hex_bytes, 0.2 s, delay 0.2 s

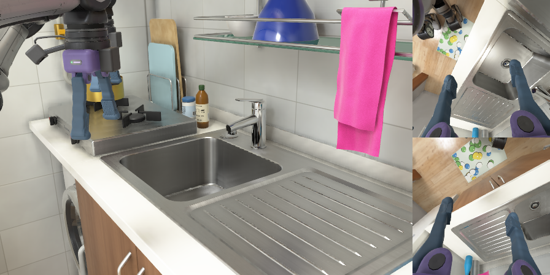R -187 180 643, 0 100 0, 19 0 98, 100. L -252 176 990, 0 100 0, 19 0 98, 100. Camera 435, -1 31 95, 100 3 0

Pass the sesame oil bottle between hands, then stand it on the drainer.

8008028008008007FF0007E48CA83F78584B8D3000
